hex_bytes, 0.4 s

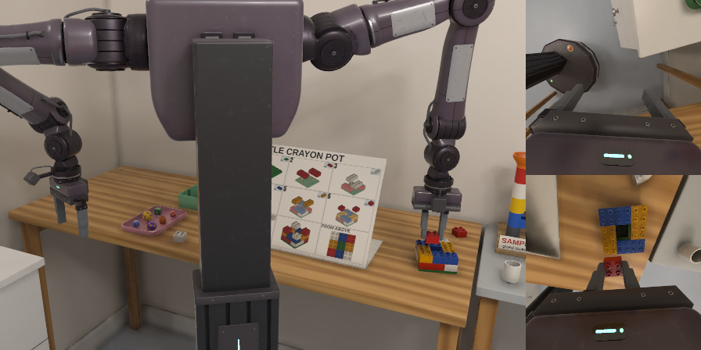R 434 553 1215, 0 100 0, 99 0 -14, 30. L -473 529 1203, 0 100 -1, -70 0 71, 110. Base. Camera 663, 0 31 95, 100 -1 0

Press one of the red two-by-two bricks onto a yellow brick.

8C47CB89F7FD80B825D058007FB7FE800800800000800800800
